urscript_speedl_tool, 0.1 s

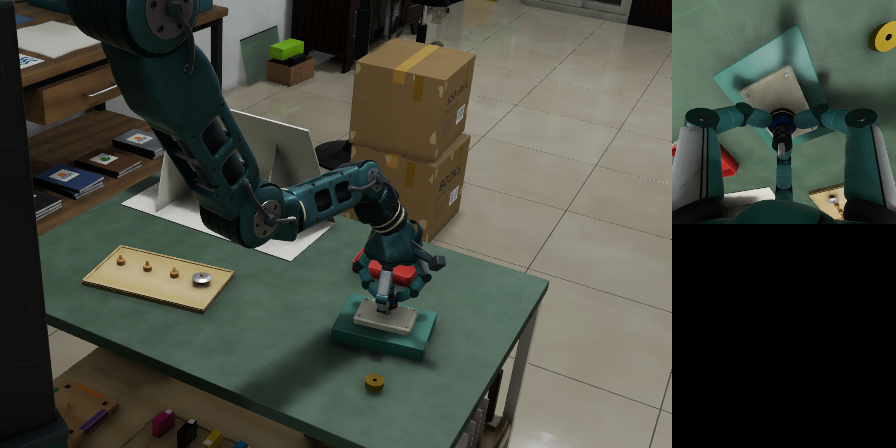R 146 805 1226, 0 100 -1, -96 0 -28, 28, tips 0 -24 136, 19 11 136, -19 11 136. Base. Camera 871, 4 47 88, 100 -7 0

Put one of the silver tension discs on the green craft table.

speedl(in_tool([0.000, 0.000, -0.080, 0.00, 0.00, 0.00]), a=5)
rq_move(232)
set_thumb([0.000, 0.000, 0.000])
set_index([0.007, 0.008, 0.009])
set_middle([0.001, 0.009, 0.010])
set_base([0.000, 0.000, 0.00])
